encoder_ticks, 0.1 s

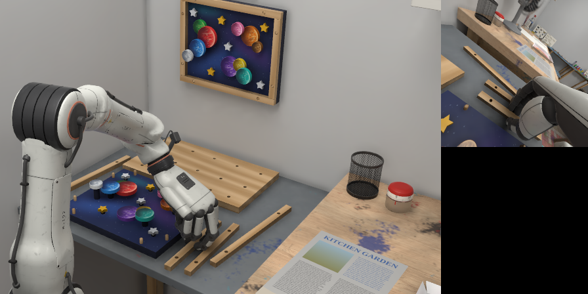R joints -16 7 117 -63 85 97, 512 -8 22, -1 -1 -100, 4 -100 1, 13, tips 22 50 175, 33 85 177, 9 85 177, -14 57 88, -30 57 79. Torso joints 340. Base. Camera -470 -688 886, 75 47 -46, 55 -84 3
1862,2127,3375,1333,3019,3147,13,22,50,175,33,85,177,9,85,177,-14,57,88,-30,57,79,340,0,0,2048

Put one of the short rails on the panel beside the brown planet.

1862,2126,3375,1333,3019,3147,0,23,63,172,32,77,175,9,78,174,-14,58,84,-29,58,76,340,0,0,2048
